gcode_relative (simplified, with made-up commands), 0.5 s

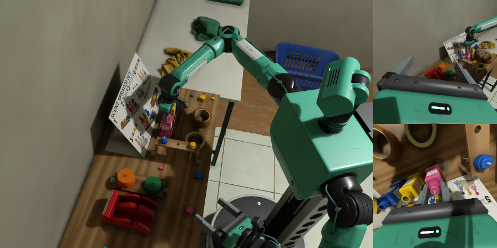R 476 -451 148, 0 1 -100, 60 80 0, 30. L 497 152 444, 52 -85 -13, -82 -44 -38, 110. Camera 766 530 1426, -23 -57 -79, -96 25 9

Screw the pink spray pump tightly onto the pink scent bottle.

T1 G91 G1 X-0.2 Y0.7 Z-0.3 A-0.6 B0.2 C-53.9 S0.0
